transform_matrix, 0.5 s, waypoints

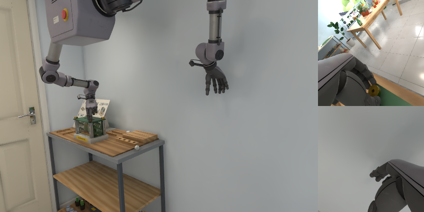R 487 -387 366, 0 0 -100, 100 0 0, 96, tips 15 -12 123, 26 105 124, 5 106 125, -16 106 122, -40 102 103. L 236 416 183, 0 0 -100, 51 86 0, 23, tips 15 -27 124, 22 -65 125, 5 -64 125, -12 -43 56, -28 -40 51. Base. Camera -472 -864 453, 74 66 -14, 66 -75 -4
right matrix: 0.000 1.000 0.000 0.487 1.000 0.000 -0.001 -0.387 -0.001 0.000 -1.000 0.366; gripper: 0.096; thumb: 0.015 -0.012 0.123; index: 0.026 0.105 0.124; middle: 0.005 0.106 0.125; ring: -0.016 0.106 0.122; little: -0.040 0.102 0.103
left matrix: -0.862 0.506 0.005 0.236 0.506 0.862 -0.002 0.416 -0.005 0.001 -1.000 0.183; gripper: 0.023; thumb: 0.015 -0.027 0.124; index: 0.022 -0.065 0.125; middle: 0.005 -0.064 0.125; ring: -0.012 -0.043 0.056; little: -0.028 -0.040 0.051
base: 0.000 0.000 0.000

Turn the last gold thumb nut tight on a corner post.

right matrix: 0.000 1.000 0.000 0.487 1.000 0.000 0.000 -0.387 0.000 0.000 -1.000 0.366
left matrix: -0.908 -0.420 -0.001 0.236 -0.420 0.908 0.002 0.415 0.000 0.002 -1.000 0.195; gripper: 0.033; thumb: 0.015 -0.023 0.124; index: 0.023 -0.071 0.125; middle: 0.005 -0.071 0.125; ring: -0.012 -0.041 0.062; little: -0.028 -0.039 0.055
